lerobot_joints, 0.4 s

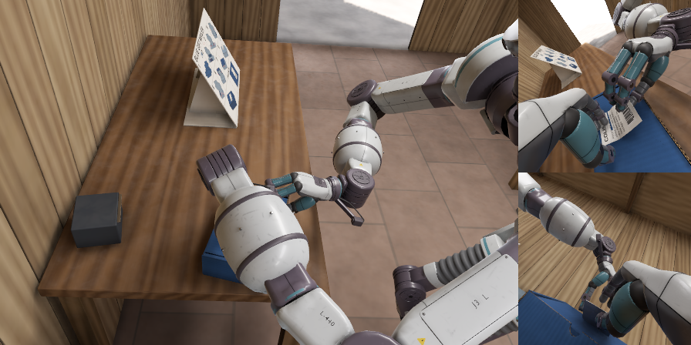R joints 67 44 -80 131 -55 -64 92, 618 14 908, 84 28 -47, 45 15 88, 21, tips 22 35 153, 30 77 155, 6 76 154. L joints 96 37 -69 99 89 -74 -35, 697 38 884, 1 12 -99, 1 99 12, 44, tips 22 -26 153, 30 -90 154, 6 -91 155. Torso joints 406. Base. Camera 633 734 1673, 1 -74 -67, -99 -8 7
{"right_j1.pos": 67.1, "right_j2.pos": 44.3, "right_j3.pos": -80.2, "right_j4.pos": 131.1, "right_j5.pos": -54.8, "right_j6.pos": -63.9, "right_j7.pos": 91.8, "right_grip.pos": 18, "right_thumb_x.pos": 21.9, "right_thumb_y.pos": 35.5, "right_thumb_z.pos": 152.7, "right_index_x.pos": 29.7, "right_index_y.pos": 77.5, "right_index_z.pos": 154.8, "right_middle_x.pos": 6.1, "right_middle_y.pos": 76.1, "right_middle_z.pos": 154.1, "left_j1.pos": 96.4, "left_j2.pos": 37.1, "left_j3.pos": -69.0, "left_j4.pos": 98.9, "left_j5.pos": 89.3, "left_j6.pos": -73.8, "left_j7.pos": -34.7, "left_grip.pos": 37, "left_thumb_x.pos": 21.5, "left_thumb_y.pos": -25.8, "left_thumb_z.pos": 153.4, "left_index_x.pos": 29.6, "left_index_y.pos": -90.4, "left_index_z.pos": 154.4, "left_middle_x.pos": 5.7, "left_middle_y.pos": -90.6, "left_middle_z.pos": 154.5, "t1.pos": 405.8, "forward.pos": 0.0, "left.pos": 0.0, "turn_left.pos": 0.0}

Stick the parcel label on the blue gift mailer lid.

{"right_j1.pos": 65.7, "right_j2.pos": 46.2, "right_j3.pos": -81.2, "right_j4.pos": 134.0, "right_j5.pos": -56.5, "right_j6.pos": -65.3, "right_j7.pos": 91.7, "right_grip.pos": 38, "right_thumb_x.pos": 21.9, "right_thumb_y.pos": 21.5, "right_thumb_z.pos": 152.7, "right_index_x.pos": 29.7, "right_index_y.pos": 86.5, "right_index_z.pos": 154.8, "right_middle_x.pos": 6.1, "right_middle_y.pos": 86.1, "right_middle_z.pos": 155.1, "left_j1.pos": 96.3, "left_j2.pos": 37.0, "left_j3.pos": -69.5, "left_j4.pos": 98.6, "left_j5.pos": 88.5, "left_j6.pos": -73.8, "left_j7.pos": -34.5, "left_grip.pos": 41, "left_thumb_x.pos": 21.8, "left_thumb_y.pos": -26.0, "left_thumb_z.pos": 153.1, "left_index_x.pos": 29.8, "left_index_y.pos": -98.3, "left_index_z.pos": 156.4, "left_middle_x.pos": 5.9, "left_middle_y.pos": -92.0, "left_middle_z.pos": 155.9, "t1.pos": 406.2, "forward.pos": 0.1, "left.pos": 0.0, "turn_left.pos": 0.0}
